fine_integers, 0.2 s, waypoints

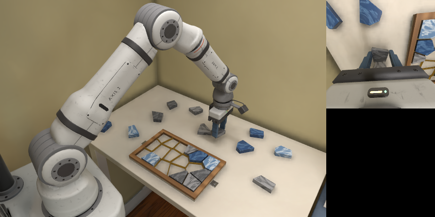R 647 -35 56, 0 0 -100, -98 -19 0, 50. Camera -22 -525 729, 51 64 -57, 77 -64 -3
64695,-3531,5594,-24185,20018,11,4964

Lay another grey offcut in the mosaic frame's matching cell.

61102,-525,6365,-24190,20016,47,4013
